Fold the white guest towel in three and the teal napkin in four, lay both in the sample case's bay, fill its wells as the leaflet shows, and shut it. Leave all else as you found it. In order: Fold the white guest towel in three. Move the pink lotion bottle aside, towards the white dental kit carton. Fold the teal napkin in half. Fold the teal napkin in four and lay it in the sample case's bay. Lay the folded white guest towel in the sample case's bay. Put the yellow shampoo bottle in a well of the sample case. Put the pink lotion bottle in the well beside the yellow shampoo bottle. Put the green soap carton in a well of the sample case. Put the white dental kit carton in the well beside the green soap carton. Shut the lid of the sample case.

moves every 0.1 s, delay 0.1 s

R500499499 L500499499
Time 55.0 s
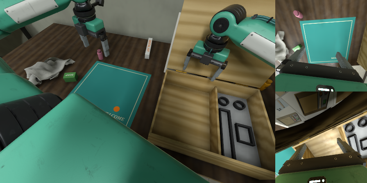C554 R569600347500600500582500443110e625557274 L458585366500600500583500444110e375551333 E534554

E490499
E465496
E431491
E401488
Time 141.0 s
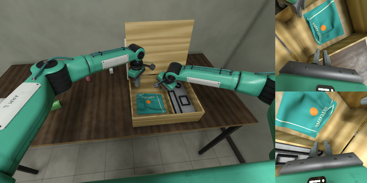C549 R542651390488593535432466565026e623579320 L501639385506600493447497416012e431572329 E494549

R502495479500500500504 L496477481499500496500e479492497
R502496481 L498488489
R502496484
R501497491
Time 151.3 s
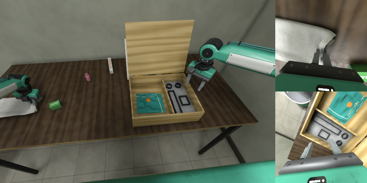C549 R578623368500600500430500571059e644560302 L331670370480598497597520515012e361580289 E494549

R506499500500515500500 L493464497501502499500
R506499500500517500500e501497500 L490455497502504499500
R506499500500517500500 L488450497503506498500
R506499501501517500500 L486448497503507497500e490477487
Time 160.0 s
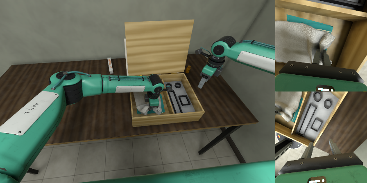C549 R592623371500600500570500571056e647559297 L522664359500600501510501400010e439583327 E494549

L500497489
L500497488
L500497489499500500515
L500497492
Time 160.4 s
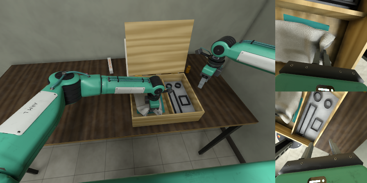C549 R592623371500600500570500571056e647559297 L522663355500600501510501400010e438583327 E494549

L500496496500500500533
L499490499500500500500
L499482499
L499472500e498484503
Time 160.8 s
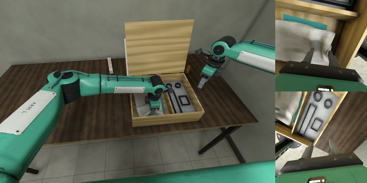C549 R592623371500600500570500571056e647559297 L522660354500600500510500400051e438582327 E494549

L499465500e498480504
L499457505e498477504
L496452507e495477503
L485452505e485475502
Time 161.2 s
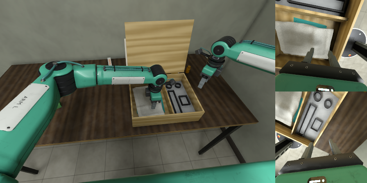C549 R592623371500600500570500571056e647559297 L522644356500600500510500400051e436574329 E494549

L472459499e473479500
L460471491e462484497
L452482484499499500500e453488493
L448488481
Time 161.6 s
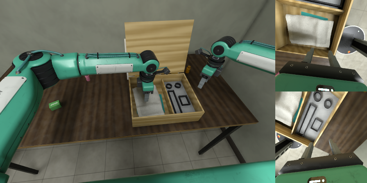C549 R592623371500600500570500571056e647559297 L509629354500600501510501400051e424564329 E494549

L448490480499500500500
L448492480
L448493480
L448495481
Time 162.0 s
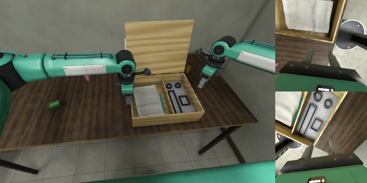C549 R592623371500600500570500571056e647559297 L487624347500600501510501401051e402561323 E494549

L447497481e454496474
L447498480499500500500e453494470
L447498480
L447499480
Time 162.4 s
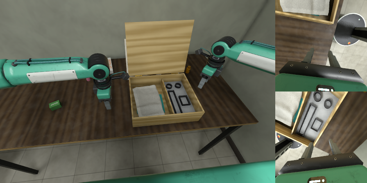C549 R592623371500600500570500571056e648559297 L462623337500600500510500401051e376559307 E494549

L448500481
L448500481
L447499481
L447499481
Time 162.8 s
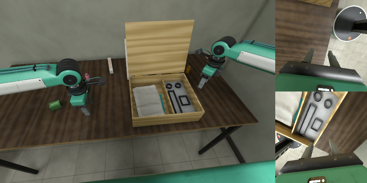C549 R592623371500600500570500571056e648559297 L442623331500600500510500400051e362560293 E494549

L448500481e469497450
L448500481500500500500e472496447
L448499481
L449499481
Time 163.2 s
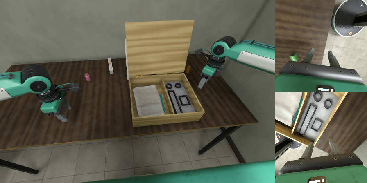C549 R592623372500600500570500571056e648559297 L420623323500600501510501400051e348559271 E494549

L451499482
L461500485
L473500490
L487500495500500500500
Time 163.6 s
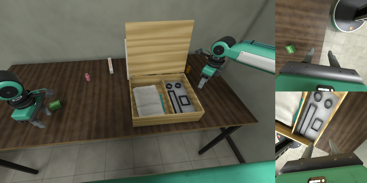C549 R592623372500600500570500571056e648559298 L402623316500600500510500400051e341559249 E494549

L496499498
hold
hold
hold
hold
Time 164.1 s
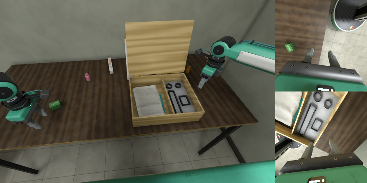C549 R592623372500600500570500571056e648559297 L399623315500600500510500400051e341559245 E494549

L501499500
hold
L501500499
hold
hold
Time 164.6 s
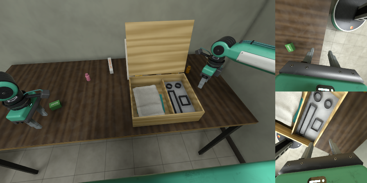C549 R592623372500600500570500571056e648559297 L399623315500600500510500400051e341559245 E494549

L500499499
B502498500
B508493500
B516485500
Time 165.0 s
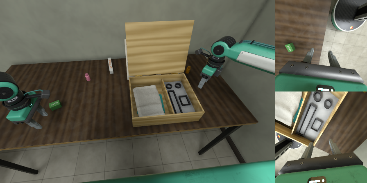C549 R592623372500600500570500571056e648559298 L400623316500600500510500400051e341559245 E494549

B524477500
B532470500
B538464500
B543460501
